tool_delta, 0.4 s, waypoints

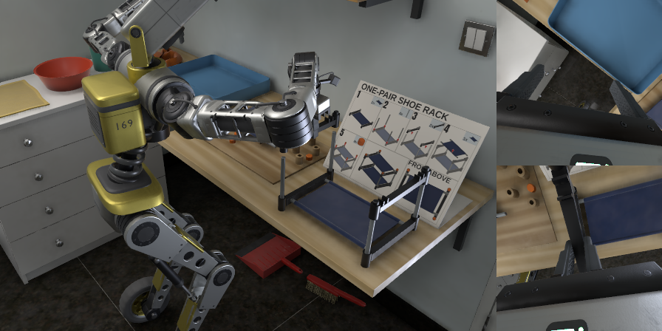R 166 640 1144, 14 98 11, 65 -1 -76, 17. L -327 597 1863, 4 96 29, 90 10 -43, 110. Base. Camera 859, -1 55 84, 100 1 0

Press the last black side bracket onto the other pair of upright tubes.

R498500509501501500483 L500500500 B500500500
